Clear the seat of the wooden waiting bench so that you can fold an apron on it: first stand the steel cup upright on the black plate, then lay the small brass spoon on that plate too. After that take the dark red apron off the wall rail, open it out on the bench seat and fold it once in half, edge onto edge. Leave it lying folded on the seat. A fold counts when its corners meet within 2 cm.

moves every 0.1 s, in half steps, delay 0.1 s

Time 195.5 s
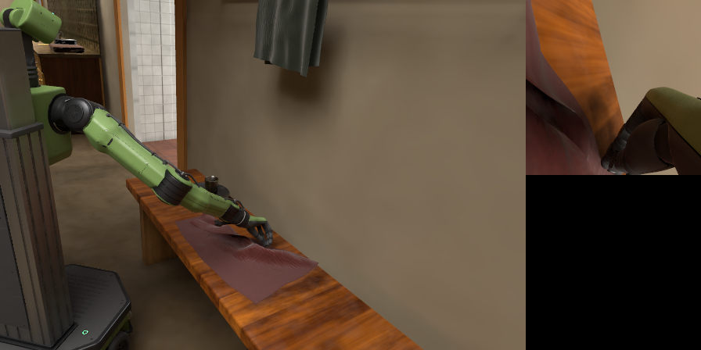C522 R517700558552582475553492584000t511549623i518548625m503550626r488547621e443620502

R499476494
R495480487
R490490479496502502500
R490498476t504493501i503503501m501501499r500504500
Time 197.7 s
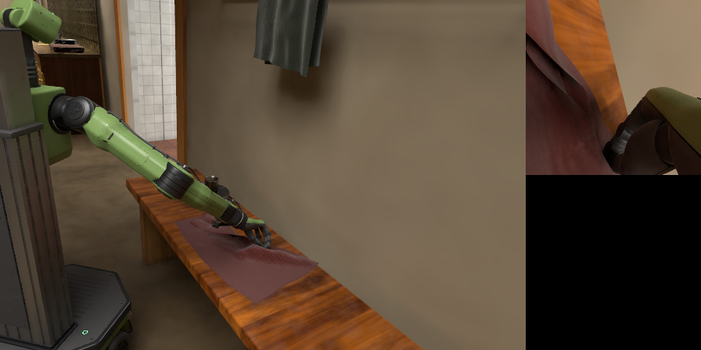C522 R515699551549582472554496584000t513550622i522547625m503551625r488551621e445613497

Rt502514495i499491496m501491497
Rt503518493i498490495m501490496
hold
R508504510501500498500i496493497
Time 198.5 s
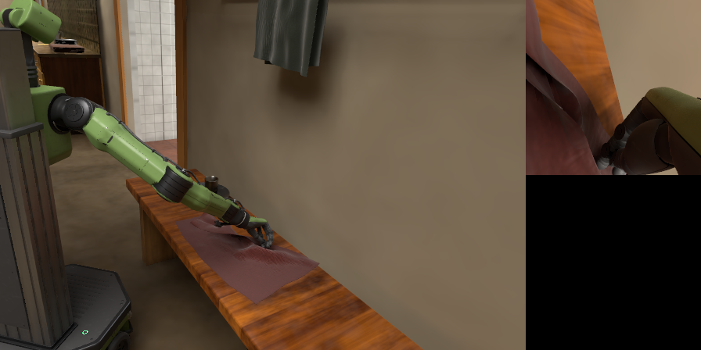C522 R518699555551582474554493584000t514554622i524544623m503546625r488547621e443618500

R535504538503500495500i496491496
R532500534502500494500i499488494
R526500530501500496500
R517500518
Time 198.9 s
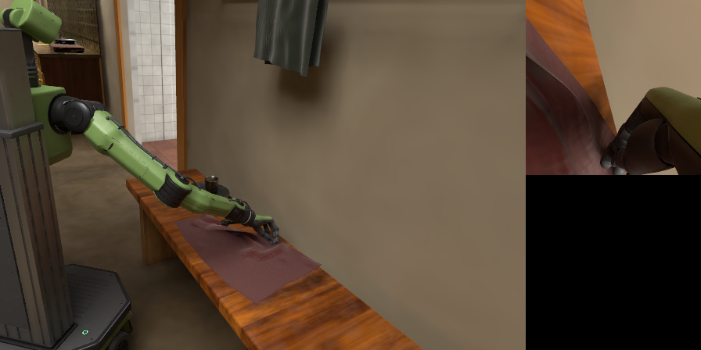C522 R524699563555580475554489584000t512555621i520548625m502547626r488547621e441625509

hold
R503504502
hold
R502504501502500501500
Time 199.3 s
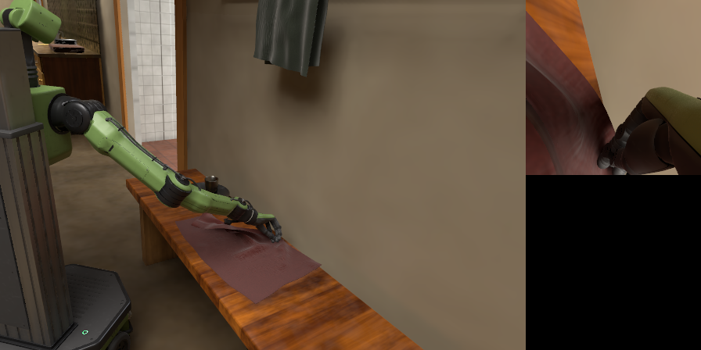C522 R526699565556579475554488584000t513554622i523545624m503546626r488547621e441627513

hold
R503504499500500500500
R503502499
R501492498
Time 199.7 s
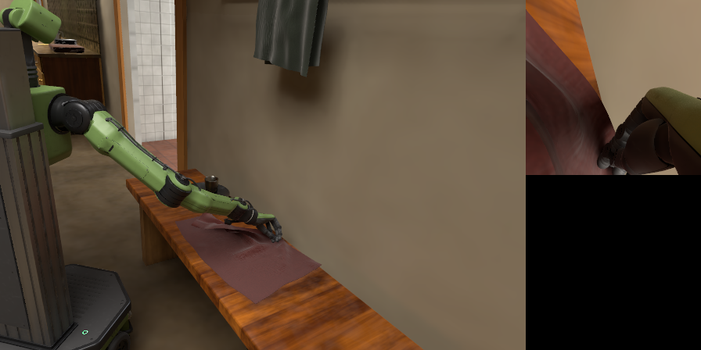C522 R527699565556579476553488584000t513554622i523546624m503546626r488547621e441627513

R499478497498500499500
R503474495497510498500t503508496i497493496m502497497r500503501
R508482496496520499500t503501500i498497499m501499499r500502500
R509490497496526499500t502484503i499507501m501509500r500508500
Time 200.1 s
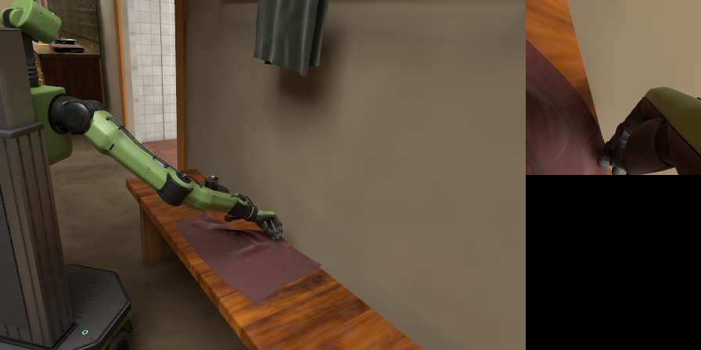C522 R527695565555578472558489581000t514555621i522547624m503547625r488548622e442625511

R508492496494526501500t502478503i500519502m500513500r500520502
R504492498494518501500t501465504i500522501m500522502r500522501
Rt501465504i501525501m499523502r500520500
Ri501527503m500518502
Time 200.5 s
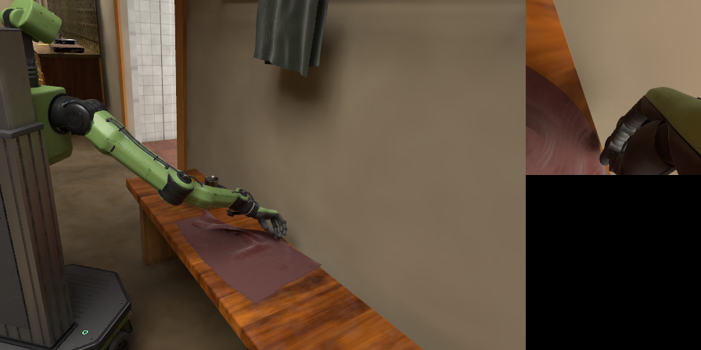C522 R528694564550578461569492571020t514531624i523565626m503566626r488571623e442626516

R501500498t500485500i499512500m501511499r500506499
Rr500503499
Rt500497500i498502499
hold
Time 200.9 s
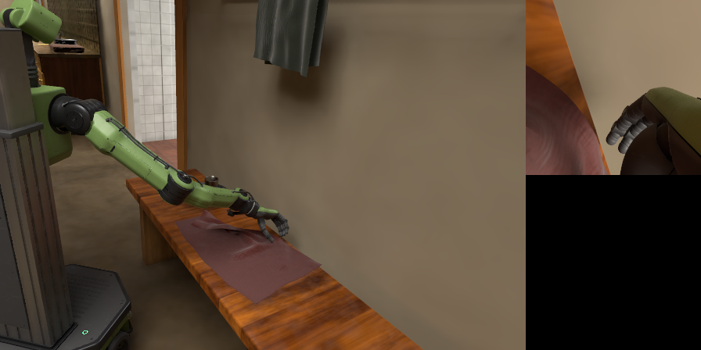C522 R528694563550577461569492572045t514517624i522577626m504577625r488578621e442626516

Rt501500501
hold
R500500500
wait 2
R500500500t500499500
Rt500494501i500506502m500492497r500496499
Rt500485501i498516502m501475482r500482491
Rt500477499i496523499m501471467r502464469
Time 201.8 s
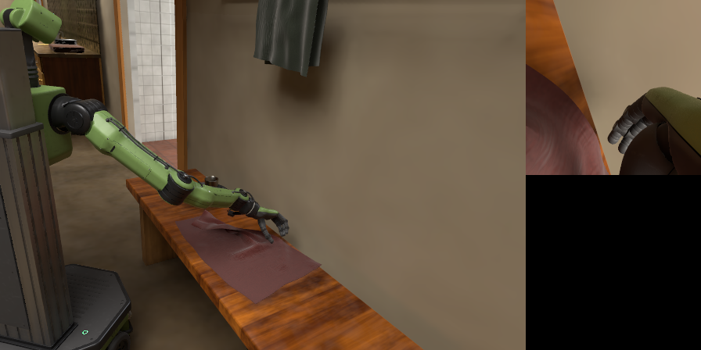C522 R528694563550577461569492572049t515513625i521582626m504572623r487575620e442627516

Rt500478498i495520497m502478457r503468453
Rm501490472r502483461
Rr501498477
Rm500500494
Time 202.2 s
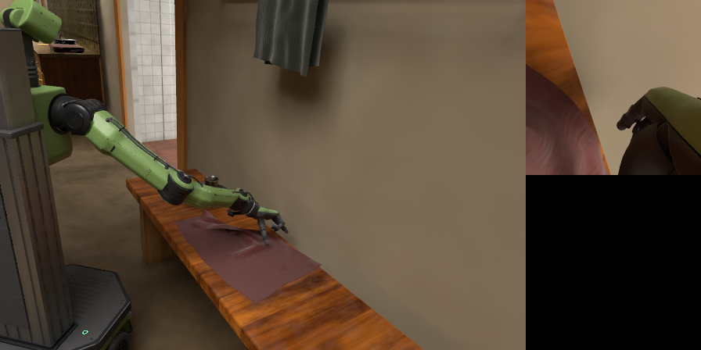C522 R528694563550577461569492572070t515489623i515605624m506543579r490539572e442627516

Rt500499500r500501496
hold
hold
hold
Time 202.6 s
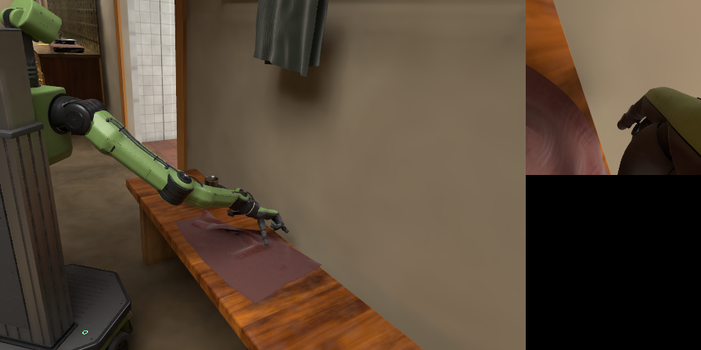C522 R528694563550577461569492572072t515488623i515605624m506544574r490540566e442627516

hold
Rt500506501i500489501
Rt500511501i500484501
Rt500515501i500485501
Rt500513500i500487500
Rt500512500i500487500
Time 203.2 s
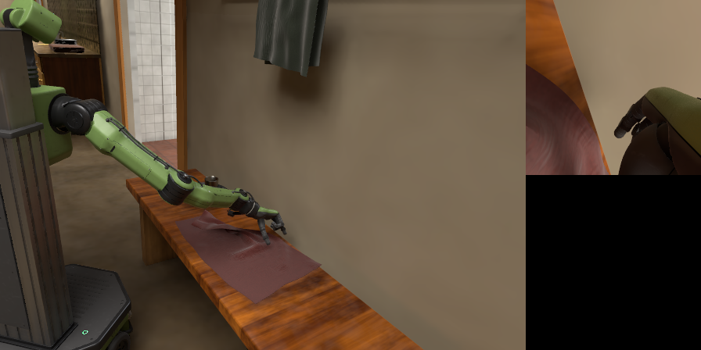C522 R528694563550577461569492572053t515499624i515590625m506544574r490540566e442627516

Rt500513500i500488500
Rt500512500i500488500
Rt500511500i500495500
Rt500509500i500495500
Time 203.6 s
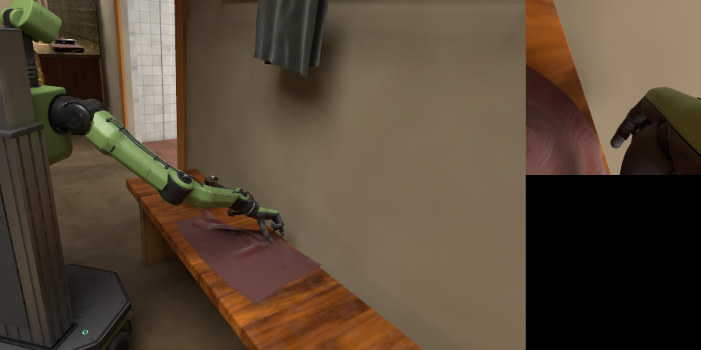C522 R528694563550577461569492572030t515515624i515575625m506544574r490540566e442627516

Rt500501500i500495500
Rt500499500i500499500
Rt500502499i500497499
Rt501512498i501490498m500500498r500500498
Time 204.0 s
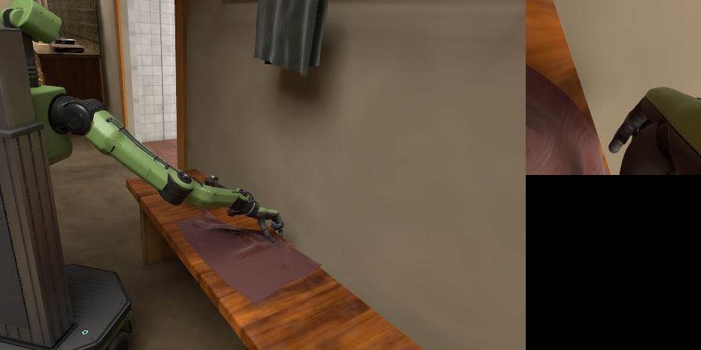C522 R528694563550577461569492572022t515520624i516570625m506544574r490540566e442627516

Rt500501500i499500500m500500501r500499500
Rt500506499i500494499m501500500r500500499
Rt499497501i499505501m500500501r500500501
R502500501497500501500
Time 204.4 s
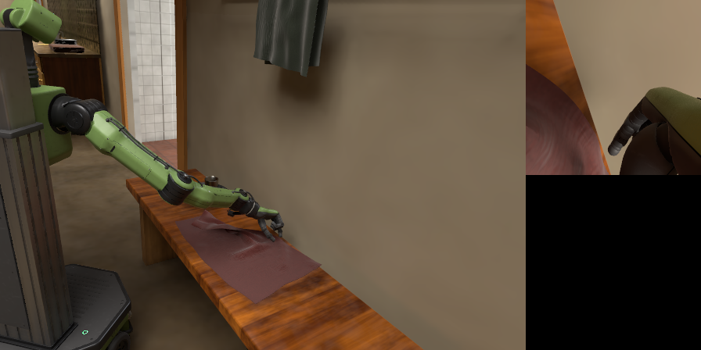C522 R528694563550577461569492572012t515527623i516564624m506544574r490540565e442627516

R505500503490502500500
R506498506484502502500
R502498508481500504500
R499498509479500505500
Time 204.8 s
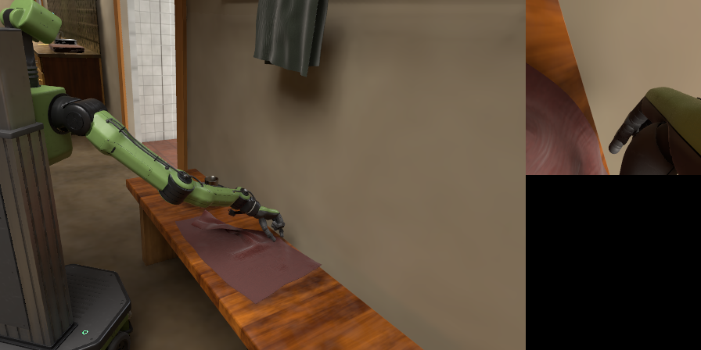C522 R529694564549575456570497571017t515524624i515569625m506544574r490540566e441628520

R498500511481500507500
R495500514483500508500
R493498514482498509500
R489498517482498509500
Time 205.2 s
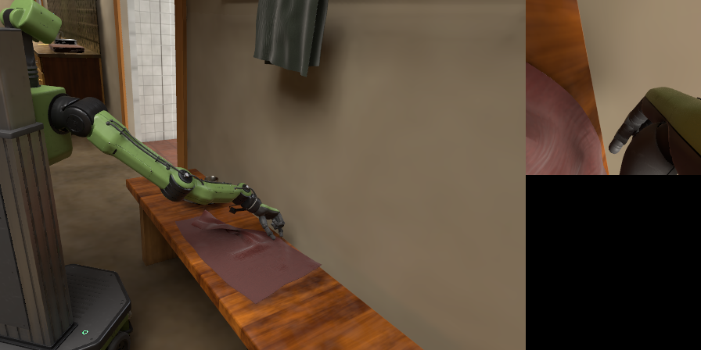C522 R529694566545570445570510571017t515524624i515569625m506544574r490540566e440629529

R488500518482496512500
R489498517486496510500
R493498510492498504500
hold
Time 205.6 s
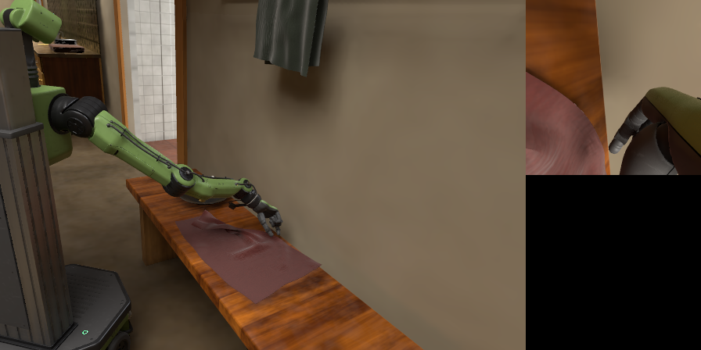C522 R526693569542566437567525570017t515524624i515569625m506544574r490540566e439629536

R500500500500500500500
R500500500
R502504501
R505512503503502502500
R505520503504502505500
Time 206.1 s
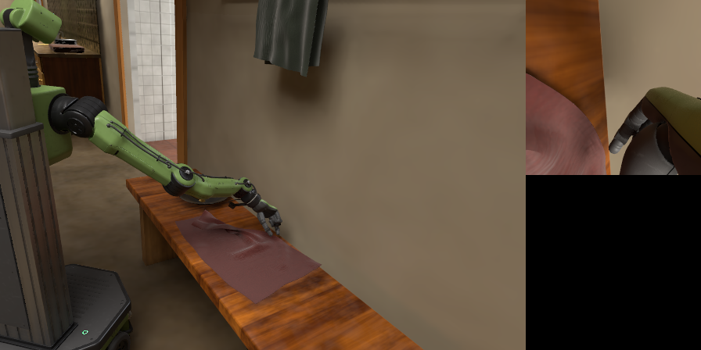C522 R526694570542565437566526570017t515524624i515569625m506544574r490540566e439629537

R502522501503502507500
R497518498
R493510496499500502500
R491504492
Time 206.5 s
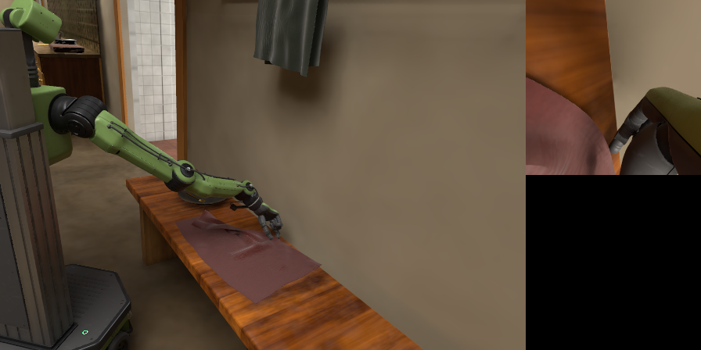C522 R526698570538568438566527570017t515524624i515569625m506544574r490540566e439628543

R493500496498500499500
R498498499
hold
hold
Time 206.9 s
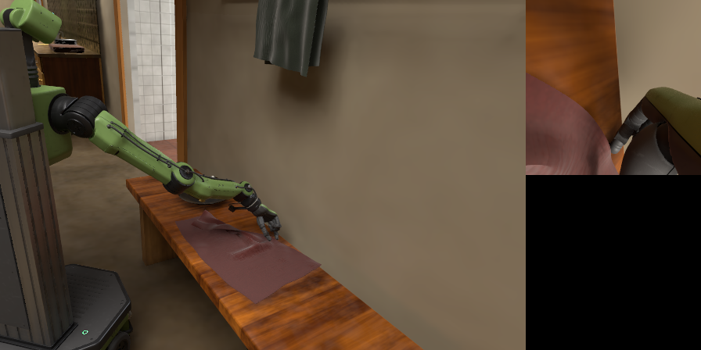C522 R525698569538567437566528570017t515524624i515569625m506544574r490540566e438629541

hold
R499502494522502486500t500502500i500498500
R496502488546502475500t501507499i501494499m500500499r500500499
R493502481567500480500t500502500i500499500m500500501r500501500
R497496483580496492500t500506499i500495499m500500499r500500499
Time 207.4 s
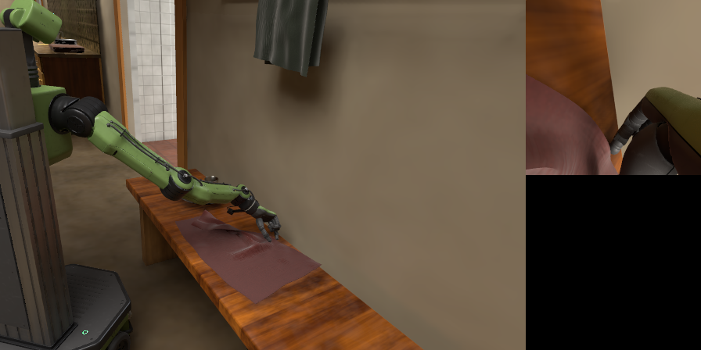C522 R525699568544573448569510572014t515527624i516567625m506544574r490540566e438631529

R497496483583490510500t501510498i501490498m500500497r500500497
R498496484576484523500t501513496i502487496
R500496490550488519500t501510497i501490497m500500497r500500497
R501498496520494509500m500500497r500500497
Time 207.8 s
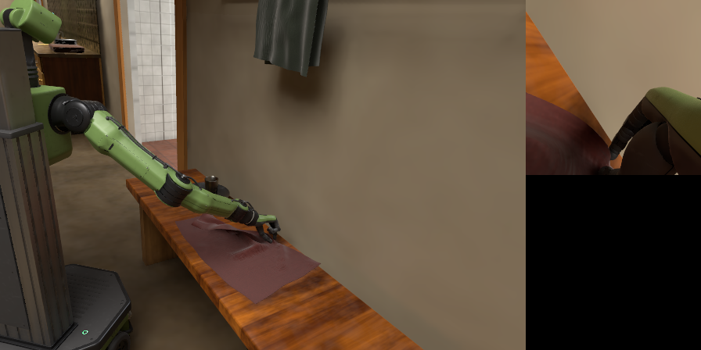C522 R525699566542591499565471570000t516537622i517557623m506544571r490540563e442624508

Rm500500497
Rt500502500i500498500m500500497r500500497
Rt500500501i500501501m500500497r500501497
Rt500498501i500502501m500500497
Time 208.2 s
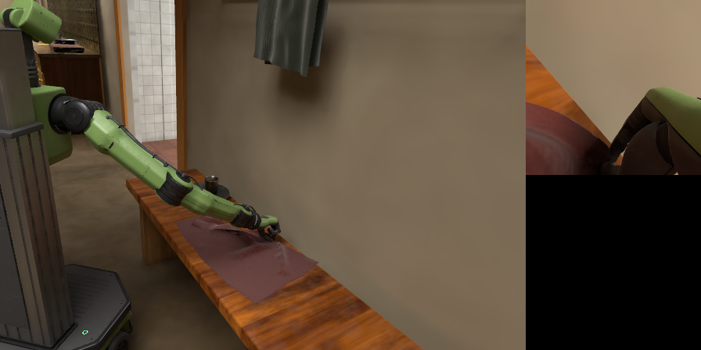C522 R525699566538592509564467569000t516539622i517555623m506544567r490540560e442623508

Rt500498501m500501498r500501499
Rt500498501i499503501m500500501r500501501
Rt500497501i499503501m500500503r500500502
Ri499503501m500500504r500499503
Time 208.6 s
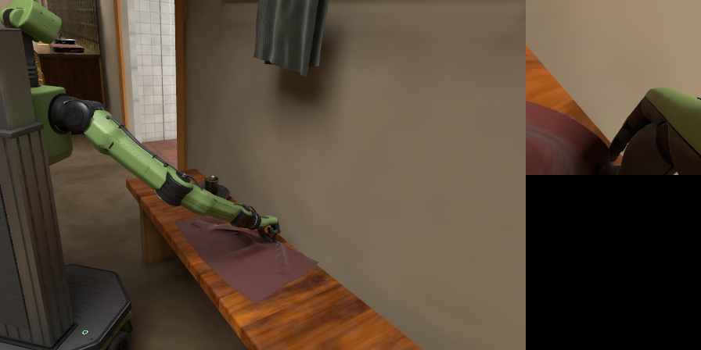C522 R525699566538592509564467569000t515537623i516558624m506544566r490542558e442623508

Rm500500503r500499503
Rt500498501m500500503r500499503
Rm500500503
R497500501494502498500t500503499i500496499m500500502
R496500499486504495500t500508498i501492498m500500498r500501499
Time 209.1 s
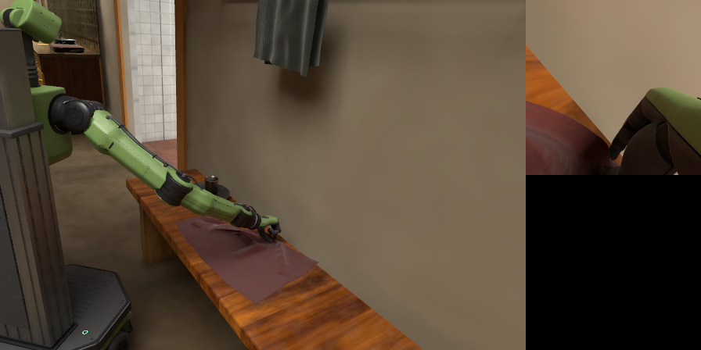C522 R525699566538592508565467569002t515535624i516560625m506544571r490540563e442623507

R495502504471508490500t501511496i502488496m500500497r500500497
R496504507452512482500t501509497m500500497r500500497
R496506509444512486500m500500497r500500497
R498504511447508493500m500500497r500501497
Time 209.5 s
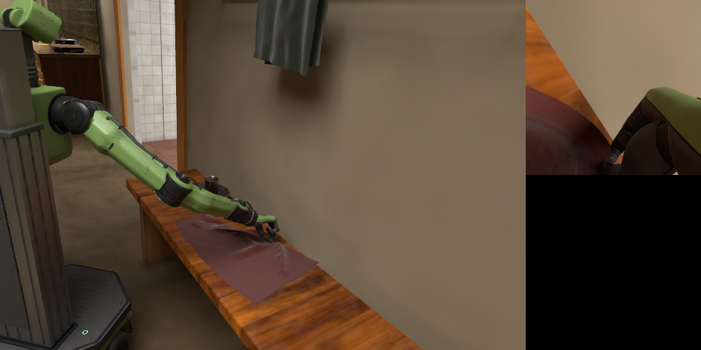C522 R524699566545588486566477571000t516539623i516555623m507544568r490541560e441625510

R498502506462504499500m500500497
R499500502t501509497m500500497r500501498
hold
Rm500501498r500501499
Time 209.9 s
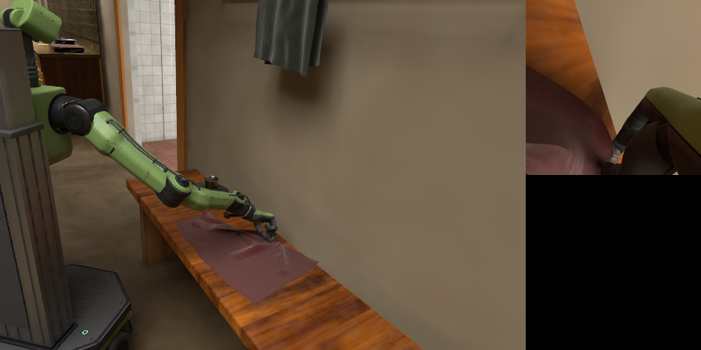C522 R524699567547580462569494572000t516539623i516555623m507544565r490542557e439630518

hold
hold
R499486497499500497500
R497472493498502496500
R494460491497504493500
